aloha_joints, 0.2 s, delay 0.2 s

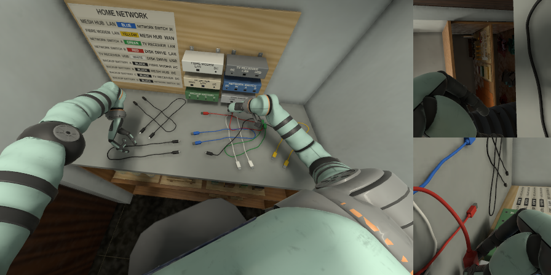R joints 12 47 -2 106 -143 60 103, 524 -357 76, 58 -30 -76, 46 89 0, 4, tips 11 26 105, 13 48 106, 5 38 53. L joints 90 11 -132 20 -100 162 -120, 479 128 82, -50 -42 -75, 64 -77 0, 16, tips 12 -19 105, 13 -59 105, 6 -36 63. Torso joints 256. Base. Head -22 50. Camera 121 -31 570, 50 -24 -83, -38 -92 4
[1.577, 0.190, -2.307, 0.348, -1.741, 2.834, -2.086, 0.20, 0.012, -0.019, 0.105, 0.013, -0.059, 0.105, 0.006, -0.036, 0.063, 0.210, 0.815, -0.036, 1.848, -2.489, 1.056, 1.796, 0.05, 0.011, 0.026, 0.105, 0.013, 0.048, 0.106, 0.005, 0.038, 0.053, 0.256, 0.000, 0.000, 0.000, -0.391, 0.880]

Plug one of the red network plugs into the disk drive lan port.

[1.577, 0.191, -2.305, 0.350, -1.740, 2.832, -2.083, 0.20, 0.012, -0.019, 0.105, 0.013, -0.059, 0.105, 0.005, -0.036, 0.063, 0.235, 0.793, -0.047, 1.773, -2.461, 1.014, 1.747, 0.00, 0.012, 0.038, 0.101, 0.015, 0.036, 0.102, 0.005, 0.038, 0.053, 0.256, 0.000, 0.000, 0.000, -0.389, 0.880]
